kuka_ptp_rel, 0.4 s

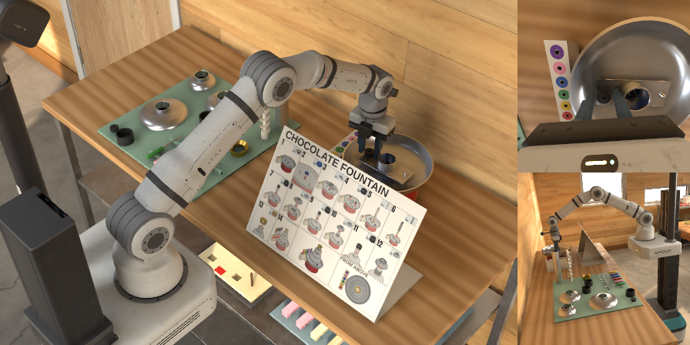R joints 7 54 69 -1 57 165, 734 -81 117, 0 -1 -100, 15 -99 1, 35. Torso joints 532. Base. Camera -453 -906 1384, 50 53 -68, 71 -71 -3

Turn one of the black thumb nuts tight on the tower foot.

PTP_REL {A1 0.01, A2 -0.02, A3 0.26, A4 0.39, A5 -0.47, A6 -47.16}
